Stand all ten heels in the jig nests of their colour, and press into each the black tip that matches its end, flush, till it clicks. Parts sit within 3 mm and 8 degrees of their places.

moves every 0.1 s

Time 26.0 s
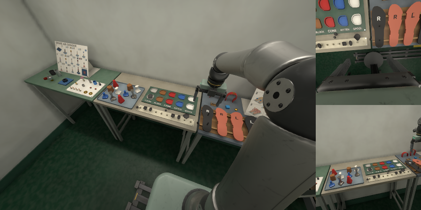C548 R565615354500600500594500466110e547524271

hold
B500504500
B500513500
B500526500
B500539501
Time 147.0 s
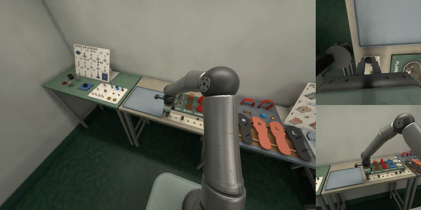C548 R519670375500600499532501595019e543550312

R518479509500501500500
R531478516
R541479522
R547483524
R548486525
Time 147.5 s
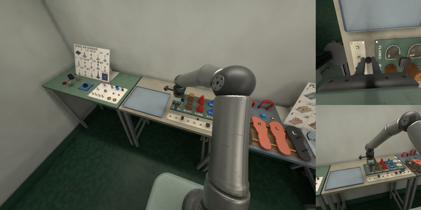C548 R536658384500600499533501594019e552549310

R549488526
R549489526500501500500
R549489526
R549489526
R549490525
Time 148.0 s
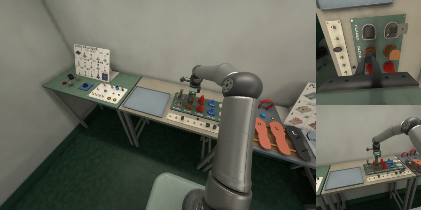C548 R564652398499600499534501594019e564557315

R549490525
R548492525500501499500
R544495523
R534499518
R523502512
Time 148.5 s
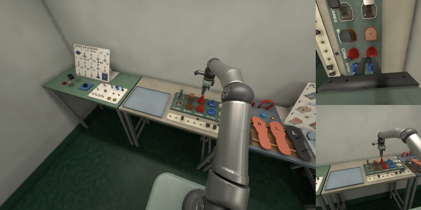C548 R588648409500600499535501594019e572574322

R511502506
R503501502
hold
hold
hold
hold
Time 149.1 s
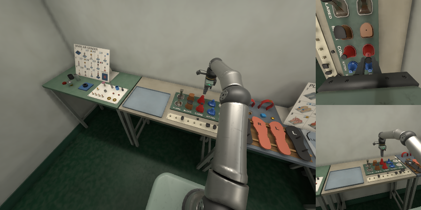C548 R591649411500600499534501594019e573577324

R499508501
R499516501
R499516500501501500500
R500510499
R500506500
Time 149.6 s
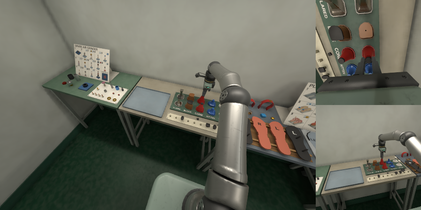C548 R591655411500600500535500594019e573578324

R500507501
hold
R500504500
hold
hold
R500505500
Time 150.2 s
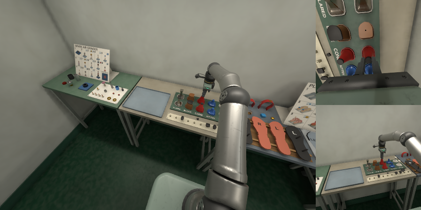C548 R591656411500600500535500594019e573579324

R500508500
R500510500
R500513500
R500515500
R500514500
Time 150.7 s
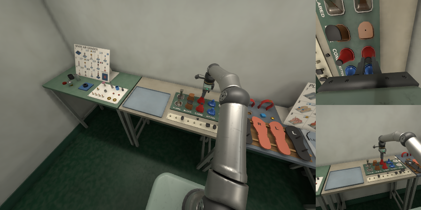C548 R591658411500600500535499594019e574579325

hold
hold
R500508500
R500503500
R500502500
hold
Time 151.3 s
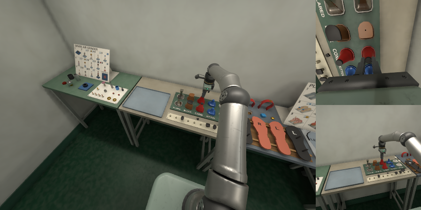C548 R591657411500600500535500594019e574579324

hold
R500501500499500501512
hold
hold
hold
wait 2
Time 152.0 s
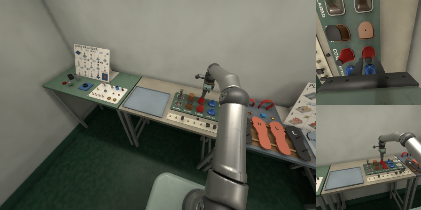C548 R591658411499600499535501594031e574580325

R499491493
R499483484501500501510
R499486467502500502500
R499497452501500503500
R498502443501500504500
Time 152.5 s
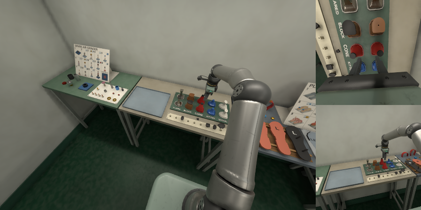C548 R590653398497600501535500594041e577562314

R497505441501499505500
R497507440501499505500
R497509440501500504500
R497510441501500504500
R498511445500500504500
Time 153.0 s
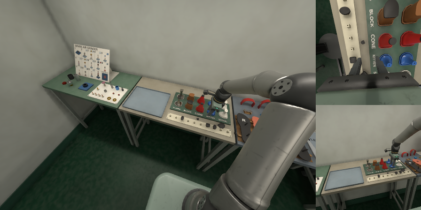C548 R588657365489599505535499594041e581543292

R498511457500500504500
R498510471
R499506485
R500503495500500501500
R500501500
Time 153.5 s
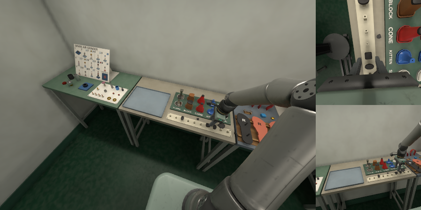C548 R587661351486599506535500594041e583539285

hold
hold
R499507500
R498514501
R498516501499500500500
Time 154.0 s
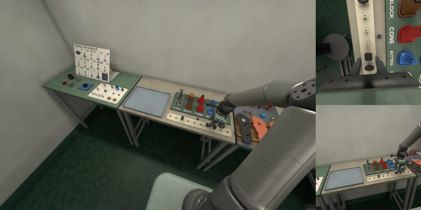C548 R587664351485599506535500594041e583541286

R498513501
R498511501
R499510501
R499506500
R500502500500500500460
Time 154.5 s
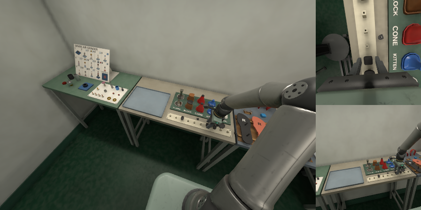C548 R586670352485599505535501594041e585544290

hold
hold
hold
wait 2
R500495500
R500490500
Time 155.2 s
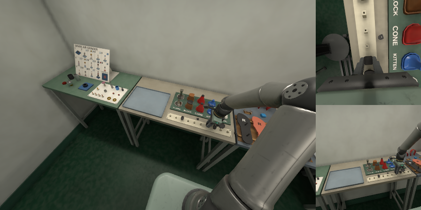C548 R586669352485599505535501594025e584543289

R500488500
R499489502500501500500
R494489513500507500500
R487490525500515500500
R481489537500522500500
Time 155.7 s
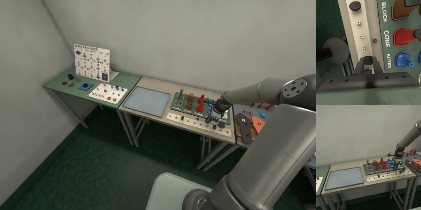C548 R583663357486599507546501589025e580541290

R478487545500526500500
R476486549500528500500
R476486549500529500500
R476486549500530499500
R476486549500530499500
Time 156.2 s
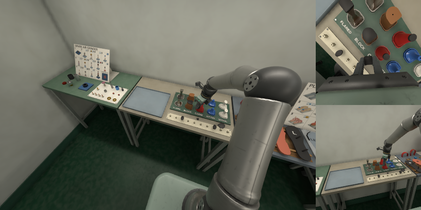C548 R571655384492599512585501553025e566546303

R476485549500529500500
R477486549501529500500
R477487549501530500500
R476487548500530500500
R478489546500529500500
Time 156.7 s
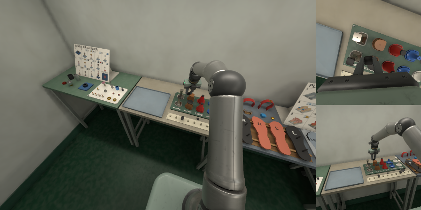C548 R558648411499599514600501499025e551558318

R480492543501527500500
R484497533501521500500
R489501523501515500500
R495502512501508500500
hold
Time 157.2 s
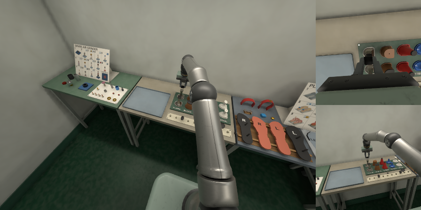C548 R551646426505599514594501465025e543576329

hold
hold
R501507500
R501513499500501500500
R501513499
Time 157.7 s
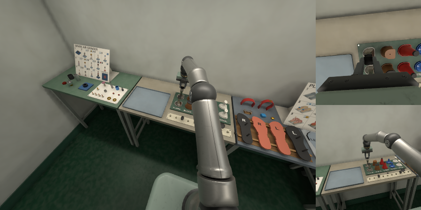C548 R551649426505599514593501464025e543577329

R500508500
R500507500
R500507500
R500505500
R500505500500500500500
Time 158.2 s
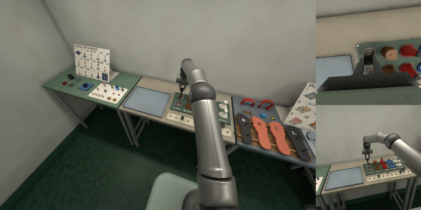C548 R551652427505599515593501464025e543577329

hold
hold
R500507500
R500510500
R500513500
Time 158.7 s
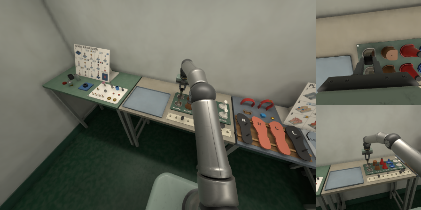C548 R551653427505599515593501464025e543577329

R501514501
R501516501
R501518501
hold
hold
R501512500
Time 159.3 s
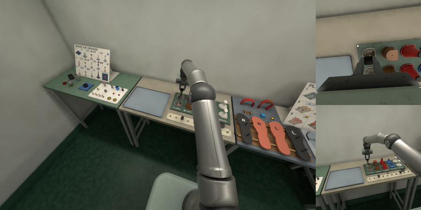C548 R551653427505599516593501464025e543578330

R500507500
R500506500
hold
hold
R501508500
R501511500
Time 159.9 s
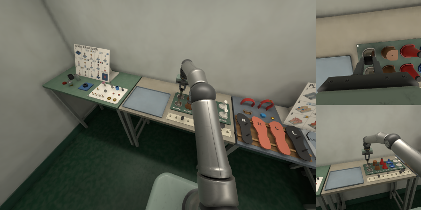C548 R551653427505599515593501464025e543578330

R501513500
R501516501
R501519501
R501521501
R501521501
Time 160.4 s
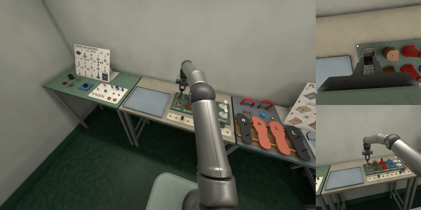C548 R551654427505599515593501464025e543578330

hold
R501513501
R501509500
R500505500
R500502500
R500501500
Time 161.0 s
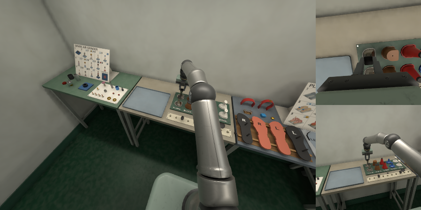C548 R551654427505599515593501464025e543578329

hold
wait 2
R501501499500500500512
hold
R500500500
hold
